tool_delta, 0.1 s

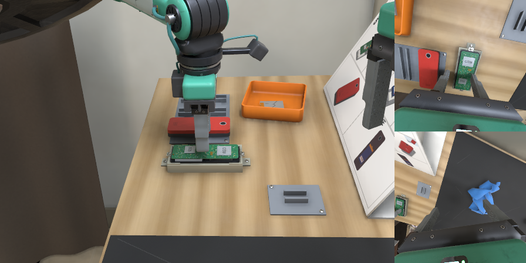R 198 239 369, 0 100 0, 47 0 -88, 110. L -9 405 677, 0 100 2, -6 2 -100, 52. Camera 452, -2 51 86, 100 5 0

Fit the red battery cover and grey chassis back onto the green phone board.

R500500500500500500500 L494465497500500500500
